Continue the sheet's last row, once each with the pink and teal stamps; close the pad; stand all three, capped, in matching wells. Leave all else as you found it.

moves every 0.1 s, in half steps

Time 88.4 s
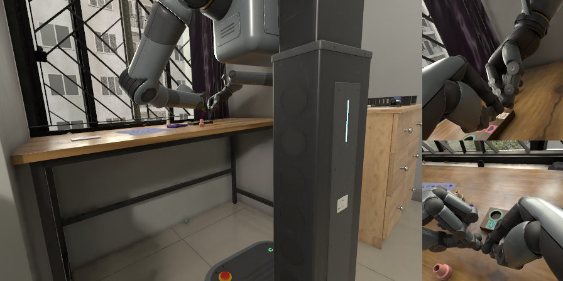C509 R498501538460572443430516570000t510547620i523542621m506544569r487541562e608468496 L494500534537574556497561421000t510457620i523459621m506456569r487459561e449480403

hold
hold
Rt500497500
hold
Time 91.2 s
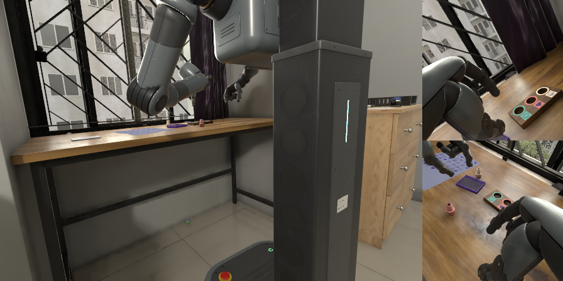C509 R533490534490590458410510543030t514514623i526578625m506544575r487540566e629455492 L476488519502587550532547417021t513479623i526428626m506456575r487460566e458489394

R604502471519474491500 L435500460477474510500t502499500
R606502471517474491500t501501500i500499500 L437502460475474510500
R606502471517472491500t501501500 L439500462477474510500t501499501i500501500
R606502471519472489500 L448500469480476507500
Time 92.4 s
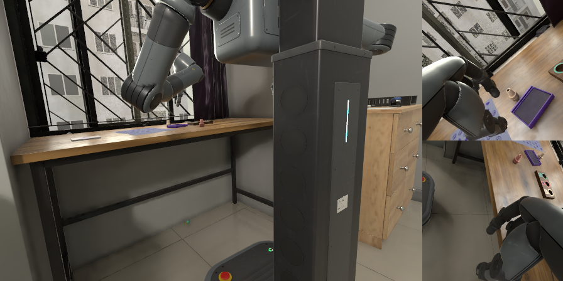C509 R594492519520598501402520498029t516515623i526577625m506544575r487540567e658445450 L458489508484595527550531419018t516478624i526430625m506456575r487460566e454486395

hold
hold
hold
R472502500487504493500
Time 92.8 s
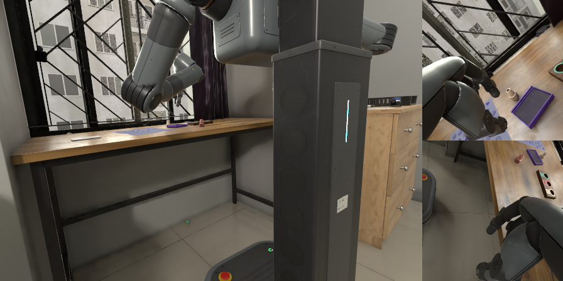C509 R595492519521598501402521497029t516515623i526577625m506544575r487540567e658445449 L458489508484595527550531419018t516478624i526430625m506456575r487460566e454486395

R444504500475508488500
R430504501471508486500
R428504501469508486500
R432502499471508486500
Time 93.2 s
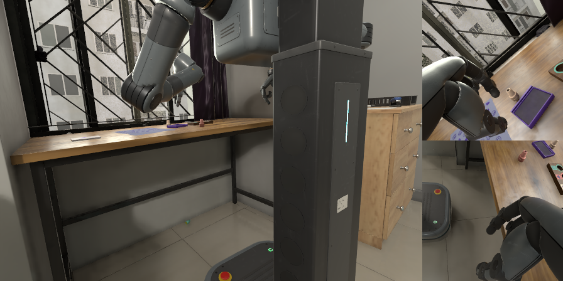C509 R580493518532592476405532497029t516515623i526577625m506544575r487540567e653436469 L457489508484595527550531419018t516478624i526430625m506456575r487460566e454486395

R436502498471510488500
R434504499471510488500
R432504499471510488500
R430506499469510488500
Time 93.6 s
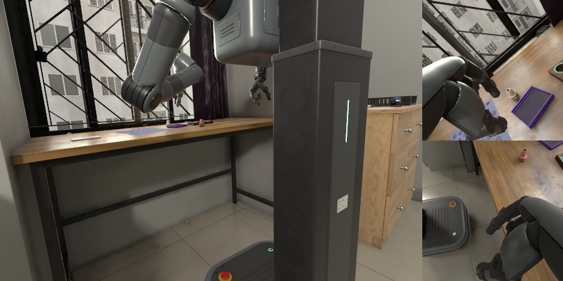C509 R566493516538580454409541496029t516515623i526577625m506544575r487540567e642437487 L458489508484595527550531419018t516478624i526430625m506456575r487460566e454486395

R430506497469508486500
R428506497471508486500
R430506497471508486500
R440504496475508488500
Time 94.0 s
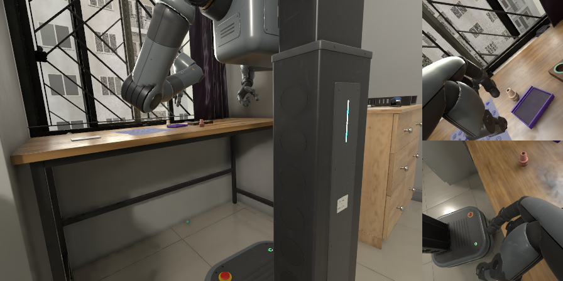C509 R551494515543563435414549491029t516515623i526577625m506544575r487540567e626449498 L458489508484595527550531419018t516478624i526430625m506456575r487460566e454486395

R452504497479506491500
R472502498488504495500
hold
hold
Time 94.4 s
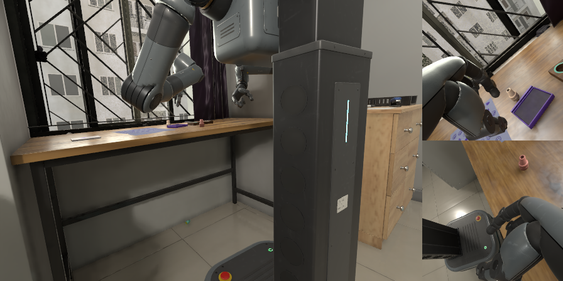C509 R545494515543556429415552489029t516515623i526577625m506544575r487540567e618453501 L457489508484595527550531419018t516478624i526430625m506456575r487460566e454486395

hold
hold
hold
B498500500
B492500500
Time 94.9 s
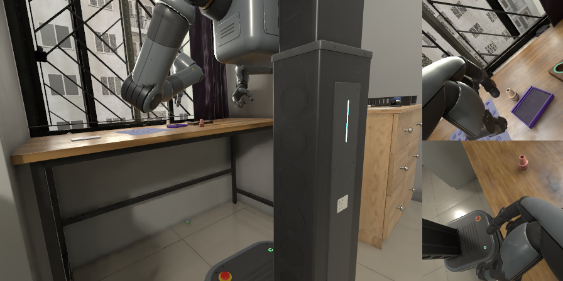C509 R546494515543556429415552489029t516515623i526577625m506544575r487540567e618453501 L458490508484595527550531419018t516478624i526430625m506456575r487460566e454486395

B483500500
B474500500
B465500501
B457500501
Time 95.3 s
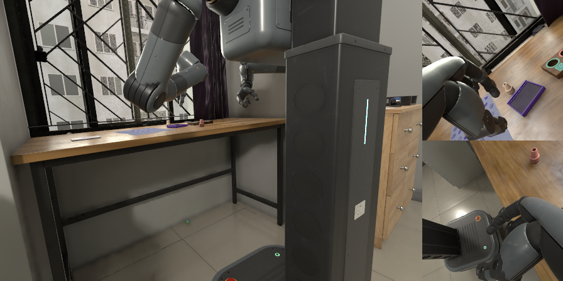C509 R552494506543556429415552489029t516515623i526577625m506544575r487540567e624453491 L464490499484595527549531419018t516478624i526430625m506456575r487460566e460486386

B449500501
B443500501
B439500500
B435500500
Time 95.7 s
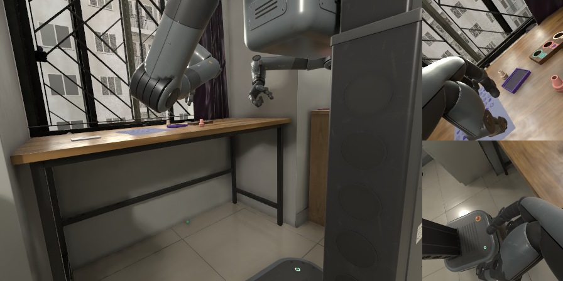C509 R565494485543556429415552489029t516515623i526577625m506544575r487540567e637453471 L477489478484595527549531419018t516478624i526430625m506456575r487460566e472486365

B433500499
B432500499
B432500499
B433500499
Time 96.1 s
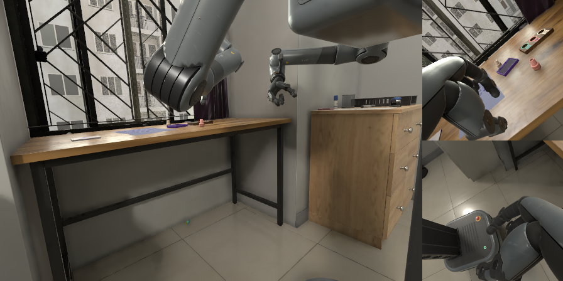C509 R581494460543556429415551489029t516515623i526577625m506544575r487540567e653453445 L493489453484595527549531419018t516478624i526430625m506456575r487460566e488486340

B436500499
B440500499
B446500499
B452500499
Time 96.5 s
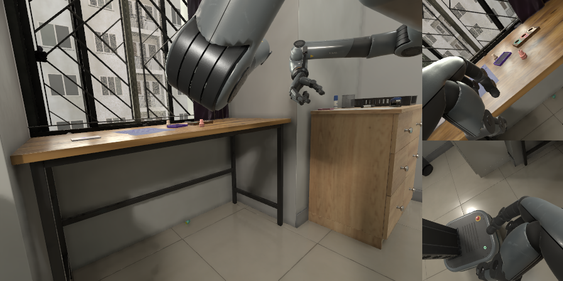C509 R596494437542556429415551490029t516515623i526577625m506544575r487540567e668453423 L507489431484595527549531419018t516478624i526430625m506456575r487460566e502486318

B459500499
B468500499
B477500500
B486500500
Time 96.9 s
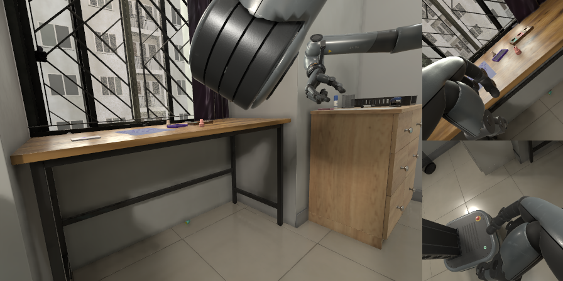C509 R603494425542556429415551490029t516515623i526577625m506544575r487540567e676453410 L515489419484595527549532419018t516478624i526430625m506456575r487460566e510486306

hold
hold
hold
hold
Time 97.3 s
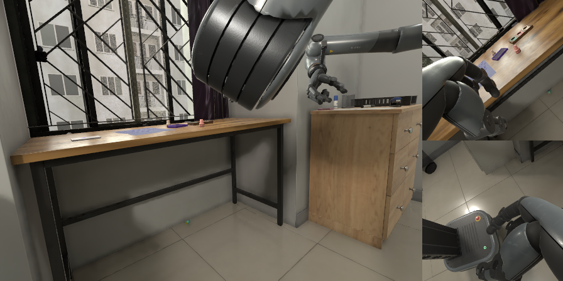C509 R604494424542556429415552490029t516515623i526577625m506544575r487540567e676453409 L516490417484595527549531419018t516478624i526430625m506456575r487460566e511486304

hold
hold
hold
R500502502500502500500
